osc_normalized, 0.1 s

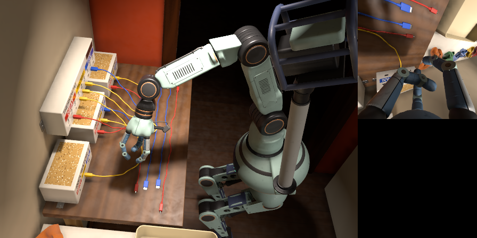R 460 253 153, 14 49 -86, 23 83 51, 31, tips 0 28 103, 18 11 147, -18 11 147. Base. Camera 346 938 1129, -2 -67 -74, -100 -5 7

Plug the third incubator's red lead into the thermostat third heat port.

[-0.007, 0.030, -0.139, -0.004, 0.001, 0.089, 0.56, 0.000, 0.000, 0.000, 0.000, 0.000, 0.000, 0.000, 0.000, 0.000, 0.000, 0.000, 0.000]
